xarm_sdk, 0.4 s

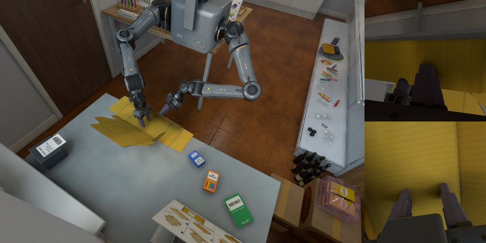R 572 -7 787, 0 15 -99, 100 -2 0, 46. L 482 55 822, 69 -35 -63, 45 89 0, 0. Base. Camera 1094 488 1705, -55 -27 -79, -50 86 6
right.set_servo_cartesian([572.4, -6.5, 786.9, 180.0, -8.8, 88.8])
right.set_gripper_position(417)
left.set_servo_cartesian([481.8, 54.6, 821.8, 179.6, 50.7, 152.7])
left.set_gripper_position(0)
base.move(0.0, 0.0, 0.0)

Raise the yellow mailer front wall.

right.set_servo_cartesian([569.2, -7.1, 779.9, 180.1, -8.9, 88.7])
right.set_gripper_position(416)
left.set_servo_cartesian([462.8, 54.9, 828.4, 179.7, 53.3, 152.7])
